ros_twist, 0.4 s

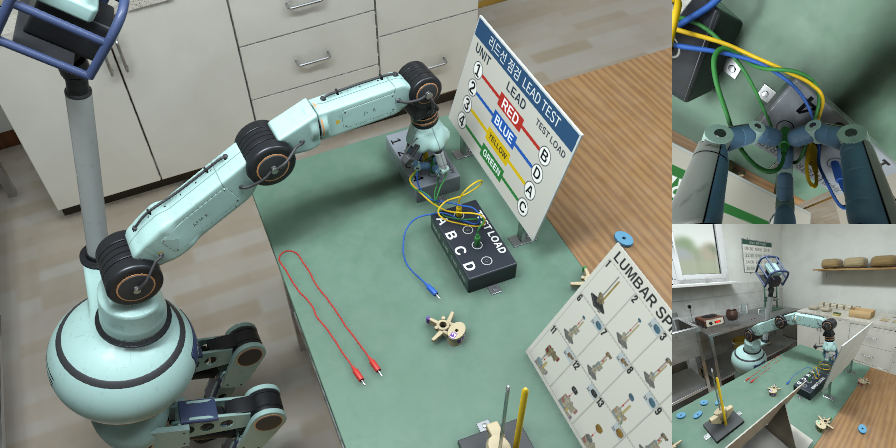R 685 45 65, 11 -3 -99, -14 99 -4, 7, tips 0 -11 131, 11 7 130, -9 7 131. Base. Camera 178 -1123 1322, 15 65 -74, 94 -32 -10

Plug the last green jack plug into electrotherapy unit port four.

twist: {linear: {x: 0.000, y: 0.002, z: -0.007}, angular: {x: 0.00, y: 0.00, z: 0.00}}
gripper: {position: 0.000}
thumb: {thumb_x: 0.000, thumb_y: -0.014, thumb_z: 0.008}
index: {index_x: 0.015, index_y: 0.008, index_z: 0.013}
middle: {middle_x: -0.016, middle_y: 0.009, middle_z: 0.015}
cmd_vel: {linear: {x: 0.000, y: 0.000}, angular: {z: 0.000}}
